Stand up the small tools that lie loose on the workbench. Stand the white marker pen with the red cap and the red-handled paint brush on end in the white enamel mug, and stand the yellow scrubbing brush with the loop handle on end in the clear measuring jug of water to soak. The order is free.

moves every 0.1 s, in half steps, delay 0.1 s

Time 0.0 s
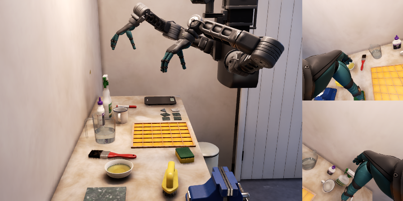C518 R460564696500600500400500495096t515488623i521606624m504606625r487607622e532549768 L524575613496600502588503547096t515512623i521394624m504394625r487393622e613551564

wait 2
L496504494
L490508488496502501500e502500501
L481512481493502502500e504496501
L476518472490504503500e506498500
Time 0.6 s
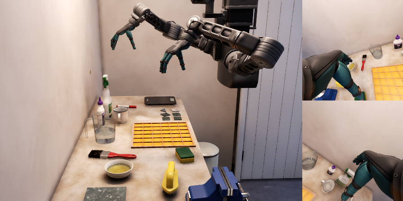C518 R460564696500600500400500495096t515488623i521606624m504606625r487607622e532549768 L523576611496600500589504546096t515512623i521394624m504394625r487393622e613552563

L471524462488504504500e506500500
L470528453484506503500e508500501
L467534444480508503500e511502500
L467540437478510503500e511504500
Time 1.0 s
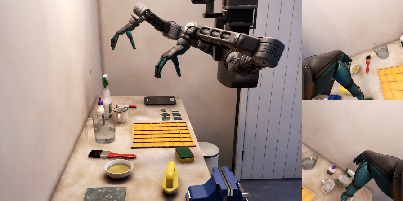C518 R460564696500600500400500495096t515488623i521606624m504606625r487607622e532549768 L516581602494599490590510542096t515512623i521394624m504394625r487393622e615551564

L469544432476510502500e513502500
L474548425472512501500
L480554420469514497500
L485558418468514495500e515504499
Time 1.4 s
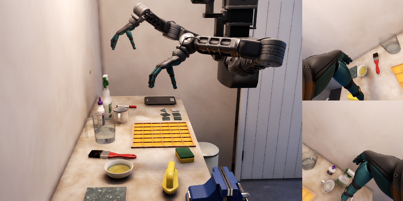C518 R460564696500600500400500495096t515488623i521606624m504606625r487607622e532549768 L510591586492596472593517532096t515512623i521394624m504394625r487393622e617552564

L494558417469516493500e517508500
L501560420469518493500e521508501
L506562424467518490500e519506500
L512564430470518489500e519506500
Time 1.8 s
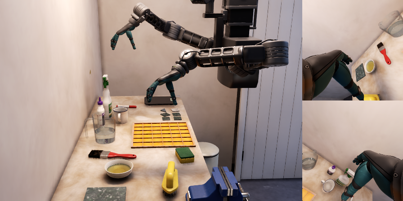C518 R460564696500600500400500495096t515488623i521606624m504606625r487607622e532549768 L509603568492587452597518516096t515512623i521394624m504394625r487393622e621553564

L517560436472518488500e519506500
L523558442473518486500e519506500
L524554451478518486500e516508502
L523548459481516487500e515506501
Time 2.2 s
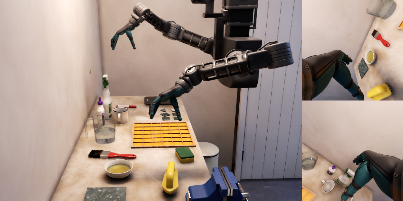C518 R460564696500600500400500495096t515488623i521606624m504606625r487607622e532549768 L513616554492576436599510500096t515512623i521394624m504394625r487393622e625554564

L520540467483514488500e513506500
L520534475486512491500e510504501
L515526482492508493500e508504501
L510516491495506496500
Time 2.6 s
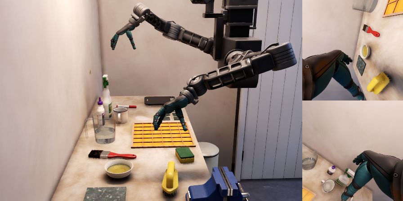C518 R460564696500600500400500495096t515488623i521606624m504606625r487607622e532549768 L516623548491570429599502490096t515512623i521394624m504394625r487393622e628555564

L503508497
hold
L500500500
hold
Lt500499500i500501500m500501500r500501500
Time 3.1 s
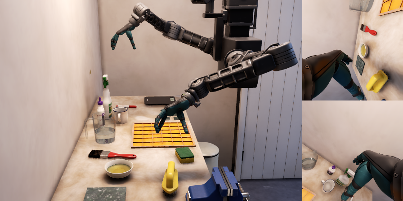C518 R460564696500600500400500495096t515488623i521606624m504606625r487607622e532549768 L518625546491568428599500488096t515512623i521394624m504394625r487393622e628555564

L500512500t500489501i500512501m500512500r500512500
L500532500i500513501
L500558500t500487501i500512501m500512500r500512500
L500578500t500494500i500505500m500505500r500505500
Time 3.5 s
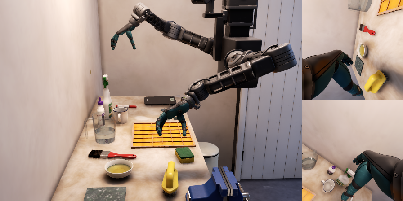C518 R460564696500600500400500495096t515488623i521606624m504606625r487607622e532549768 L518630546491568428599500488082t515502624i521407625m504405625r487404622e628556564

L502584501t500495500i500503500m500505500r500505500
L501582503499500497500t500492500i500504500m500502500
L502568501t500499500i500499500m500501500
L500552500i500499500m500501500
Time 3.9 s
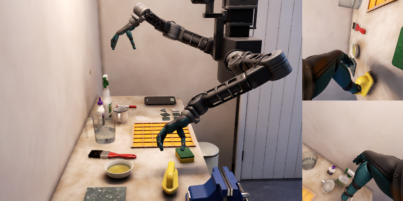C518 R460564696500600500400500495096t515488623i521606624m504606625r487607622e532549768 L518647546492568427599499488068t515494624i521412626m504410625r488410622e622564561

L501532498i500499500
L500514500
hold
hold
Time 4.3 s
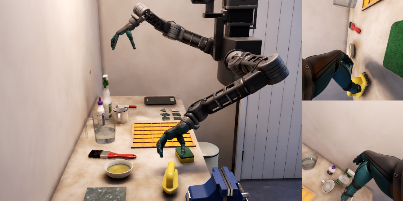C518 R460564696500600500400500495096t515488623i521606624m504606625r487607622e532549768 L518653546492568427599499488070t515496624i521410626m504411625r488410622e619567560

L499510485500498500500
L497522467
L495536454500496500500
L494542451
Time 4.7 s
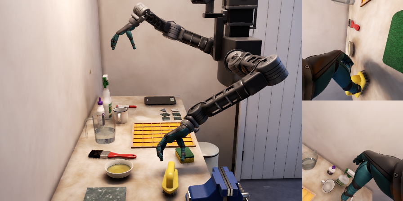C518 R460564696500600500400500495096t515488623i521606624m504606625r487607622e532549768 L517656541492568427599499489070t515496624i521410626m504411625r488410622e618568560

L496542464
L499538478
L500530489
L498522493
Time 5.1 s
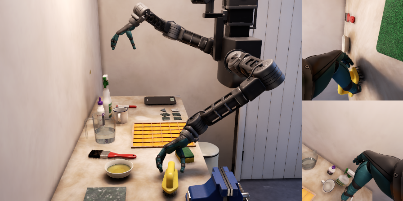C518 R460564696500600500400500495096t515488623i521606624m504606625r487607622e532549768 L517664535493568427600499490070t515496624i521410626m504411625r488410622e615573559

L499512496
L500504500
hold
hold
L497496497t500495500i500504500m500505500r500505500
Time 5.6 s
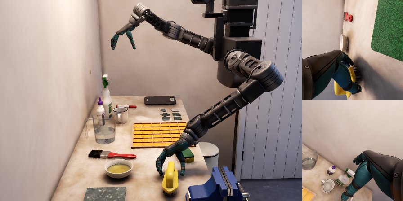C518 R460564696500600500400500495096t515488623i521606624m504606625r487607622e532549768 L517666534493568427600499490070t515496624i521410626m504411625r488410622e613574559

L496494494500498500500
Lt500495500i500504500m500505500r500505500
Lt500495500i500504500m500505500r500505500
L500500500t500496500i500504500m500505500r500505500
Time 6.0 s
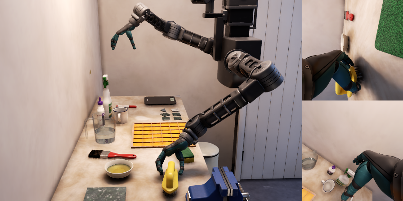C518 R460564696500600500400500495096t515488623i521606624m504606625r487607622e532549768 L516666533494568427600499491061t515491624i521415626m504416625r488415622e613574559

Lt500496500i500504500m500505500r500505500
Lt500496500i500505500m500505500r500505500
Lt500496500i500505500m500505500r500505500
Lt500496500i500505500m500505500r500505500
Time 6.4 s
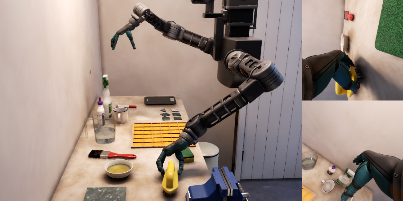C518 R460564696500600500400500495096t515488623i521606624m504606625r487607622e532549768 L516666533494568427600499491050t515486624i521420626m504422625r488422622e613574559

Lt500501500i500506500m500500499r500505500
Li500506500r500505500
Li500506500r500505500
Lt500493499i500503499m500501500r500503500
